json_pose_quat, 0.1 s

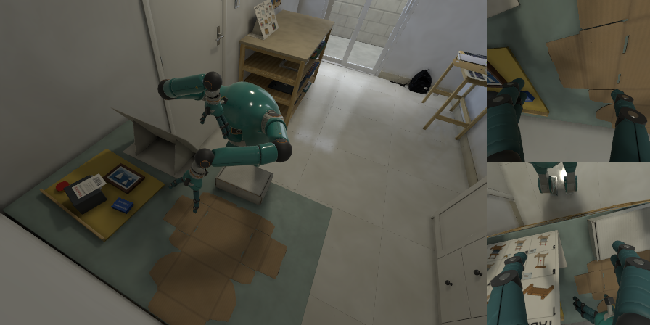R 366 66 1090, 0 0 -100, 0 100 0, 126, tips 0 -75 146, 12 74 147, -12 74 147. L 664 152 952, 37 -23 -90, 12 97 -20, 126, tips 0 75 145, 12 -74 147, -12 -74 147. Base. Camera 975 615 1794, -56 -34 -75, -59 81 7
{"right": {"position": [0.366, 0.066, 1.090], "rotation": [0.001, -0.001, 1.000, 0.001], "gripper": 0.126, "thumb": [0.000, -0.075, 0.146], "index": [0.012, 0.074, 0.147], "middle": [-0.012, 0.074, 0.147]}, "left": {"position": [0.664, 0.152, 0.952], "rotation": [0.192, 0.040, 0.974, -0.110], "gripper": 0.126, "thumb": [0.000, 0.075, 0.145], "index": [0.012, -0.074, 0.147], "middle": [-0.012, -0.074, 0.147]}, "base": [0.000, 0.000, 0.000]}

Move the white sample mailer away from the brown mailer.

{"left": {"position": [0.670, 0.146, 0.954], "rotation": [0.201, 0.006, 0.973, -0.109]}}
